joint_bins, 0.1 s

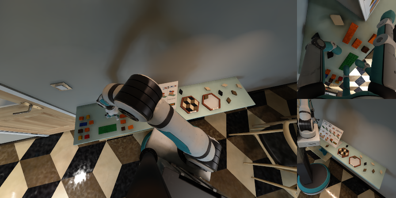R joints -85 45 99 -1 36 -106, 110 546 146, 1 0 -100, -98 -19 -1, 48, tips 0 -32 133, 109 -35 133, 19 26 133, -19 26 133, -112 -36 130. Torso joints 864. Base. Camera -5 215 936, 38 16 -91, 40 -92 0

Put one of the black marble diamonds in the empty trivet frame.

126 143 107 128 134 118 77 128 128 128 128 128 128 128 128 128 128 128 128 128 128 128 128 128 128 128
